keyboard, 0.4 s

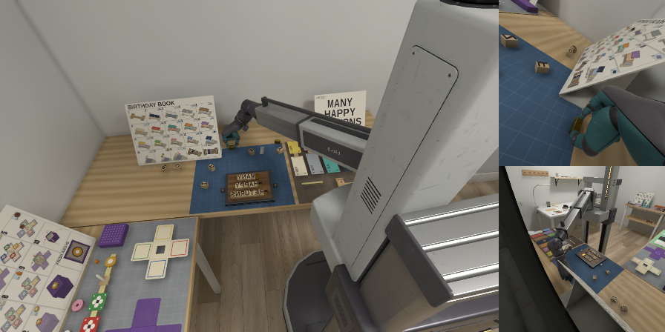R -162 824 939, -1 100 -9, -100 0 9, 7, tips 15 27 122, 16 64 123, 7 33 80, -8 30 72, -17 31 63. Base. Camera 848, -6 72 69, 100 8 0

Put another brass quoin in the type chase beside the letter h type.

> d2 r16 s4 q2 x7 middle 0 -1 -5 ring 0 -1 -4 little 0 0 -4
